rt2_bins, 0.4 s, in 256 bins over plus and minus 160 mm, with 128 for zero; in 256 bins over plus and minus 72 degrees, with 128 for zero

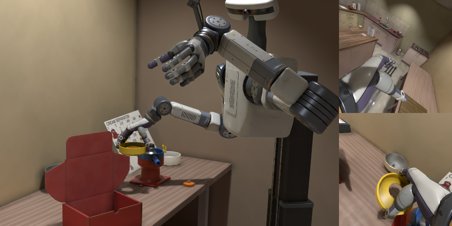R 434 -402 200, 13 20 -97, 94 -34 5, 96, tips 17 -20 119, 22 112 121, 4 110 125, -13 107 121, -28 103 103. L 448 512 626, 87 16 -46, 19 -98 1, 96, tips 15 12 123, 21 -106 124, 4 -106 125, -13 -107 122, -28 -104 102. Base. Camera 596 1618 723, -15 -97 -18, -99 15 3

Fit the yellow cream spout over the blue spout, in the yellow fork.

0 115 106 136 129 128 99 0 127 128 128 128 128 128 128 128 128 128 126 129 128 128 128 128 128 128 128 128 128 0 128 128 128 128 128 128 128 128 128 128 128 128 128 128 128 128 128 128
